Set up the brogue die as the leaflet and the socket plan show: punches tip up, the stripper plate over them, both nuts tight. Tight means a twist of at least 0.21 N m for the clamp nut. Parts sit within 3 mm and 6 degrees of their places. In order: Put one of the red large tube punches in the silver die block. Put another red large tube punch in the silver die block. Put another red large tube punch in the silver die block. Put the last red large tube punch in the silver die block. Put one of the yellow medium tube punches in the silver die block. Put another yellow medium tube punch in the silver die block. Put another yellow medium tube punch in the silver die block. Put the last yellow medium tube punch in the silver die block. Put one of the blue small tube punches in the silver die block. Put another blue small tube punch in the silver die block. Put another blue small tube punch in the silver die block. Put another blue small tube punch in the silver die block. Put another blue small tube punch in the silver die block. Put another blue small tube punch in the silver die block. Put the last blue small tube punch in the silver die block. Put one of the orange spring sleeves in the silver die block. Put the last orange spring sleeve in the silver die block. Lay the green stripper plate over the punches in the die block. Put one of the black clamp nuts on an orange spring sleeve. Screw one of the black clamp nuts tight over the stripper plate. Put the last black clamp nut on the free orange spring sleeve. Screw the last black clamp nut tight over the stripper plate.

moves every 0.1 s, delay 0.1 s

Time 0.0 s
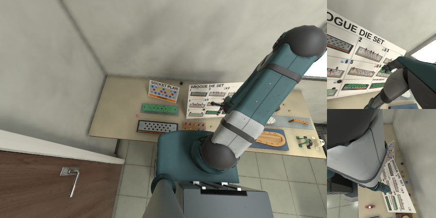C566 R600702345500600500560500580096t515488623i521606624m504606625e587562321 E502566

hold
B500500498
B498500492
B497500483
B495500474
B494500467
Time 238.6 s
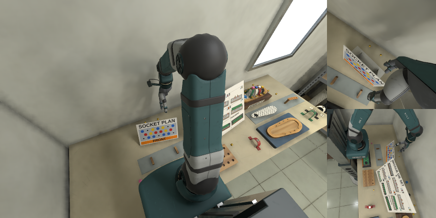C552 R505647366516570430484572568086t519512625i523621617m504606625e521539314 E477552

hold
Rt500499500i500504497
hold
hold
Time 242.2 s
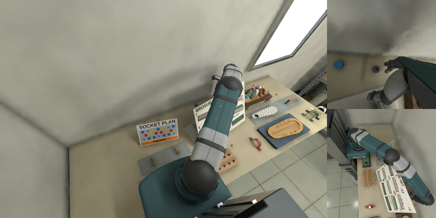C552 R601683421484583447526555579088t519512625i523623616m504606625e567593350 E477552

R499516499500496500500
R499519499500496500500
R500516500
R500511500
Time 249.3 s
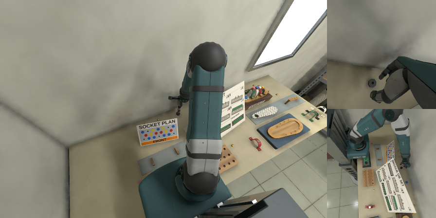C552 R530685398491597478514524596023t515519624i516570625m506543573e532552335 E477552

R500510504506496498500
R500512504503498499500
R500509503
hold
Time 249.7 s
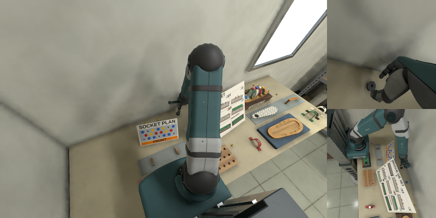C552 R530689400496599486509514599023t515520624i516574626m506543574e532555338 E477552

hold
hold
R500510499
R499521498
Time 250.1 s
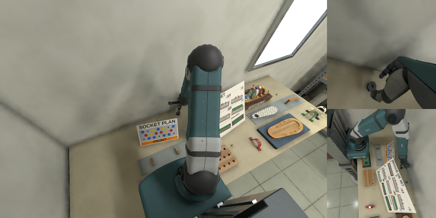C552 R530690400496599486509514599024t515520624i516574626m506543574e532556338 E477552

R499525499
R500520500
R500511500
R500504499
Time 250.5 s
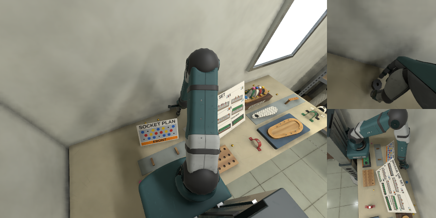C552 R530698400496599486509514599024t515520624i516574626m506543574e532562343 E477552

hold
R500500500
Rt500504500i500495500
hold
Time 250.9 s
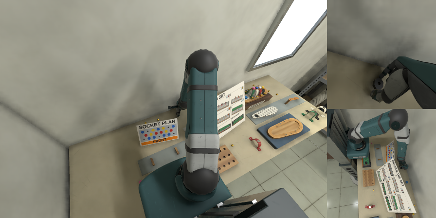C552 R530700400496599486509514599023t515520624i516574626m506543574e532562344 E477552

Rt500504501i500494500
Rt500504500i500494499
Rt500504500i500494500
Rt500501500i500499500
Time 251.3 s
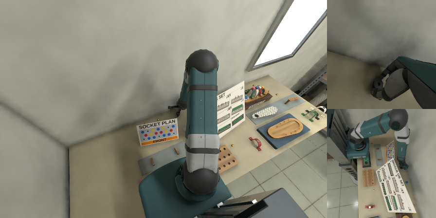C552 R530700400496599486509514599016t516524625i516568626m506543574e532562344 E477552

Rt500505499i500496499m500500499
Rt500509498i500492498m500500497
R500498500t501511497i501489497
R500486500m500500497
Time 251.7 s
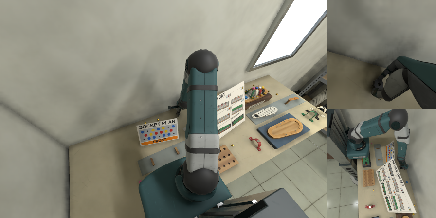C552 R530700400496599486509514599015t515526624i515567626m506543573e532562344 E477552

R500471500t501511498i502489497m500500497
R500456500t500509498i501490497m500500497
R498448498t500505499i500494499m500500497
R489447493500497500500t500506499m500500497
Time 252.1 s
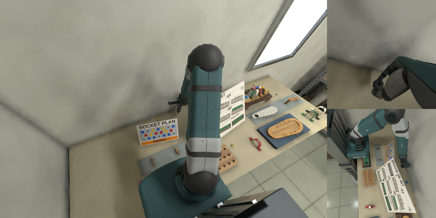C552 R530686400496599486509514599014t515526624i515566625m506544568e532555338 E477552

R477454486500494500500t500507499i501493499m500500497
R464467479500491500500t500509498i501491497m500500497
R455480474499489500500t501510498i502490497m500501498
R450487472499487500500t501511497i502489497m500501498
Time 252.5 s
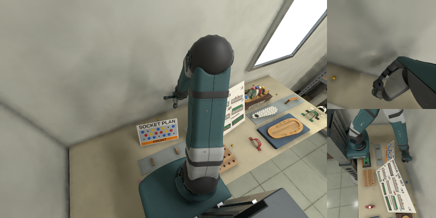C552 R519670393497599487500513599014t515526624i515566625m506544565e528543322 E477552

R448488471499487500500t501512497i502488497
R447488470499486500500
R447488469500486500500
R447488470500485501500
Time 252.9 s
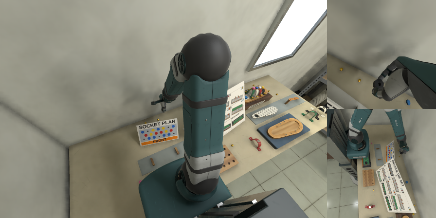C552 R500664382500599486480514597013t515527624i516566625m506545563e522538313 E477552

R446488470500485501500
R446488469499485500500
R446489469499485500500
R445493469499484501500
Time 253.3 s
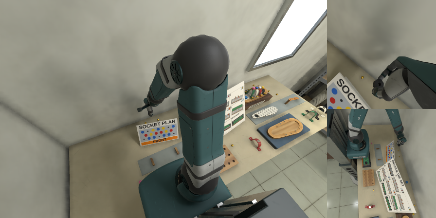C552 R479659370503599486460514591013t515527624i516566625m506545563e517535304 E477552

R445500468500484501500
R447512469500485501500
R450522470499486501500
R454527472499488500500
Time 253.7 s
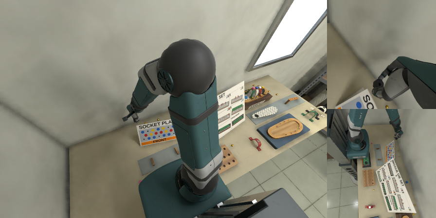C552 R459661359506599487442514580013t515527624i516566625m506545563e511535301 E477552

R459527475500489501500
R467523479500491501500
R476517485500494501500
R486509491
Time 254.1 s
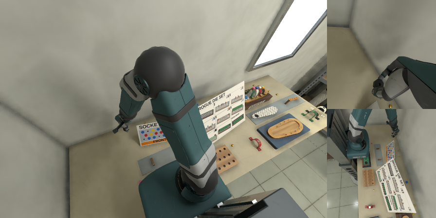C552 R446670351508599488431514571013t515527624i516566625m506545563e500540306 E477552

Rt501510498i501490497
R498500498t501506499i500494499
R499500499500499500500t501505499i500495499m500500501
hold
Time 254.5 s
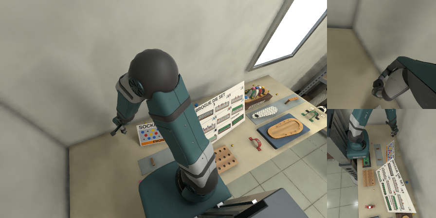C552 R442672349508599488430514570014t515526624i515566625m506545563e497542306 E477552

R500500500500500500500m500500502
R500500500t500505499
B495500500
B486500499
B476500498
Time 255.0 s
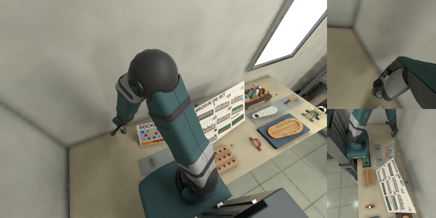C552 R442673348508599488429514569014t515526624i515566626m506544565e497542306 E477552

B466500497
B457500497
B448500496
B441500496
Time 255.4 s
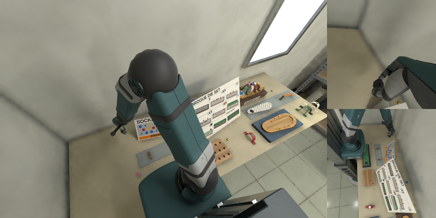C552 R442673348508599488429514569014t515526624i515566626m506544565e497542306 E477552

B436500495
B432500495
B429501494
B427501494
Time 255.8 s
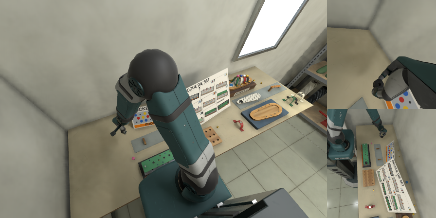C552 R442672349508599488429514569014t515526624i515566626m506544565e497542306 E477552

B427500496
B429500497
B433500496
B438500495
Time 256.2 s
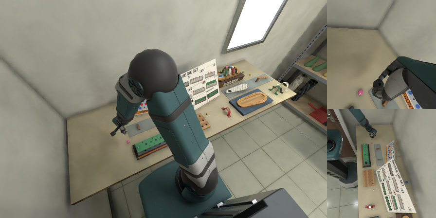C552 R442672349508599488429514569014t515526624i515566626m506544565e496542307 E477552

B444500496
B451500496
B459500497
B469500498
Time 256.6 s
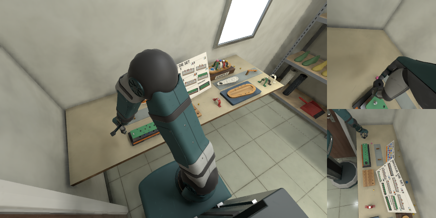C552 R442672349508599488429514569014t515526624i515566626m506544565e496542307 E477552

B479500498
B490500499
hold
hold
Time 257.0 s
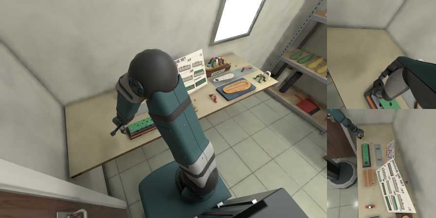C552 R442672349508599488429514569014t515526624i515566626m506544565e496542307 E477552

hold
hold
R505502510500503500500 B500500500
R510505522500506500500
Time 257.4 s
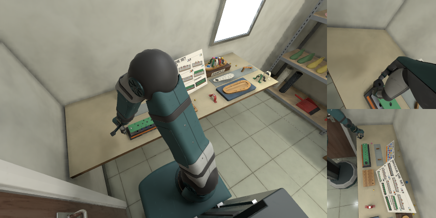C552 R442672349508599488429514569014t515526624i515566626m506544565e496542306 E477552

R515510531500508500500
R516514532500508500500
R512517524500506500500t499505499i501493498m500500501
R508517514t499507499i501492498
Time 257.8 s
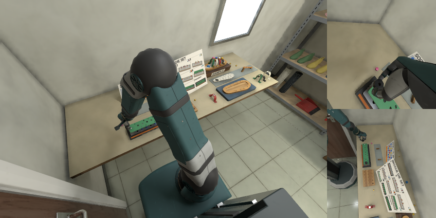C552 R446675357507599487436514575014t515526624i515566626m506544565e496545313 E477552

R504511507501501500500t499506499i501493498m500500499
Rt500505499i501494499m500500499
Rm500500501
Rm500500501
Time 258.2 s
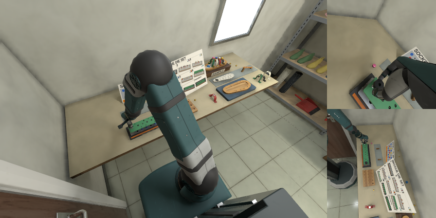C552 R449681363506599487439514578014t514526624i515566625m506544565e495548317 E477552

R501500500
R500502499
R499504498
R499505498
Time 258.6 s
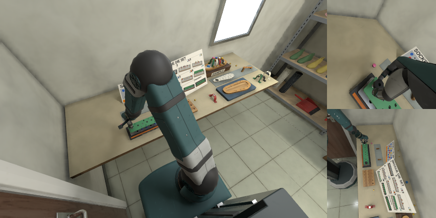C552 R449681363506599487439514578014t514526624i515566626m506544566e495548317 E477552

R499506499
R500506500
R500506500
R500506500t502506499
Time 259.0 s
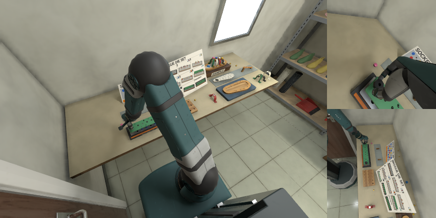C552 R449684362506599487439514578014t514526624i515566626m506544566e493549318 E477552

R500506500
R500503500500500500500
hold
Rt501507498i501493498
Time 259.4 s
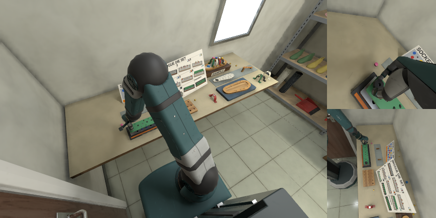C552 R449685362506599487439514578014t515526625i516566625m506544566e492551319 E477552

Rt500506499i500495499
Rt500504499i500496499
Rt500501500i500499500
Rt500499500i500501500
Rt500497500i500503500
Rt500495500i500505500
Rt500491500i500510500m500500502
Rt500494500i500508500m500500506
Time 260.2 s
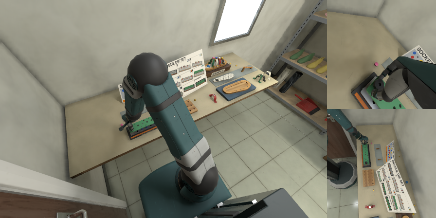C552 R449685362506599487439514578021t515522625i515570626m506544566e492551319 E477552

R500500500i500504500m500499507
hold
Rm500500503
hold
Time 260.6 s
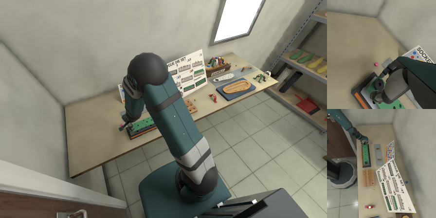C552 R449685362506599487439514578028t514517624i515576626m506543573e492551319 E477552

R500501501503498502500
R500502503507497504500
R500502503509496505500
R498502503508496504500
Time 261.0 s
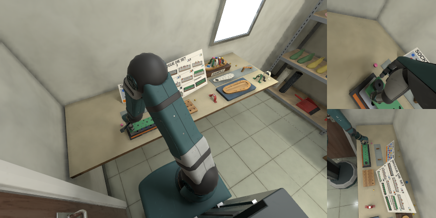C552 R449686363503600494436507577028t515517624i515576626m506544574e492551320 E477552

R491501502505497503500
R484500503502497501500
R482500504501497501500t501502500
R484500506
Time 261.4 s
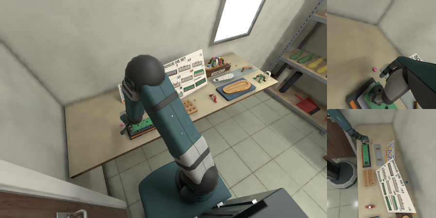C552 R444686365500600500432500574034t514511625i515576626m506544574e490553320 E477552

R488500510t501509500
R492499514500501500500t499512499
R498499516500502500500t496513499
R504500515500503500500t493511499
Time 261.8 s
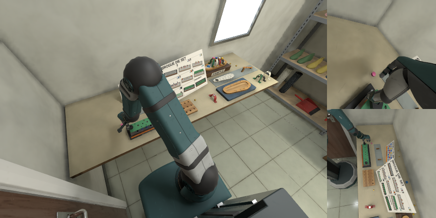C552 R441686369500600500433500574030t523515625i515576626m506544574e489554321 E477552

R511501512500503500500t490506499
R514501506500503500500t491500499
R515500500500502500500t495497500
R514500495t497494501
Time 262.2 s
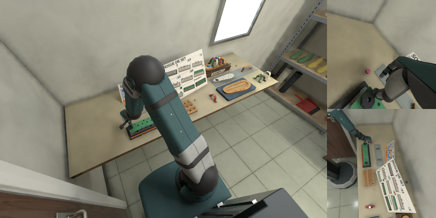C552 R444686372500600500436500577019t514526623i515576626m506544574e490555323 E477552

R511500491t500493501
R507501488t502492501
R500500486500498500500t504491501
R495500486500497500500t505492501
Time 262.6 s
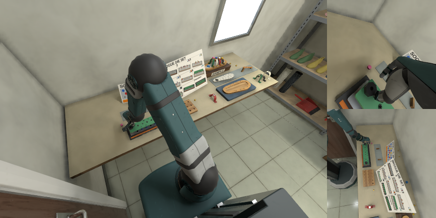C552 R448686369500600500436500577024t509521623i515576626m506544574e492553322 E477552

R490500489500497500500t508495501
R487500493500497500500t510499501
R485500499t510503501
R485500504500499500500t507507500
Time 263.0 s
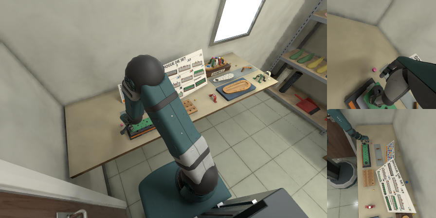C552 R444686365500600500432500574036t514509625i515576626m506544574e490553321 E477552

R488500510t504509500
R492499513500501500500t501511499
R498499515500502500500t498511499
R504499516500503500500t495509499
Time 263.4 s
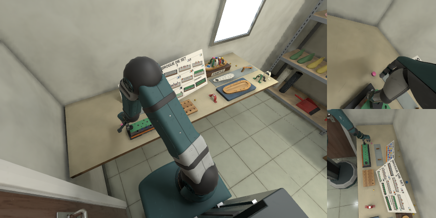C552 R441686368500600500433500574030t524515624i515576626m506544574e489554321 E477552

R510500513500503500500t493505500
R515501507500503500500t491500500
R515501500500502500500t491496501
R514501495500501500500t492493501
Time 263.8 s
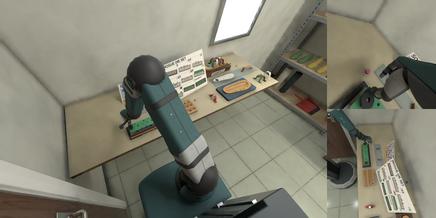C552 R444686373500600500436500577019t520526623i515576626m506544574e491555323 E477552

R511501490t495490501
R507501486500499500500t498489501
R501501485500498500500t501489501
R495500486500497500500t504491501
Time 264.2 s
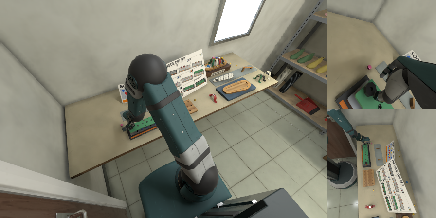C552 R448686368500600500436500577025t509520624i515576626m506544574e492553322 E477552

R490500489500497500500t506494501
R487500493500497500500t509498501
R485500499500498500500t509502501
R485500504500499500500t508506500
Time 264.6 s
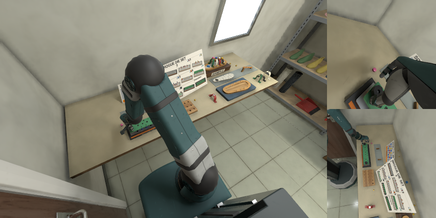C552 R444686365500600500432500574037t512508625i515576626m506544574e490553321 E477552

R488500509t505509500
R492499513500501500500t502511499
R498499516500502500500t499512499
R504499516500503501500t495511499
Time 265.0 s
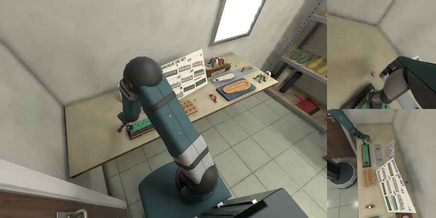C552 R441686368500600500432501574033t523513625i515576626m506544574e489554321 E477552

R510500512500503500500t493507499
R515501507500503500500t491502500
R515501501t491497500
R514501495500501500500t491494501
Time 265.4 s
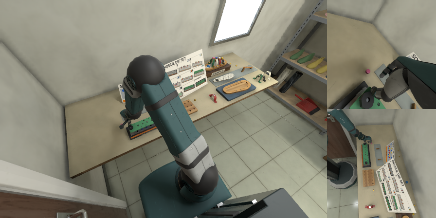C552 R445686373500600500436500577019t518527623i515576626m506544574e491555323 E477552

R511501490t494491501
R507501487500499500500t497489502
R501501485500498500500t501489502
R495500486500497500500t504490501
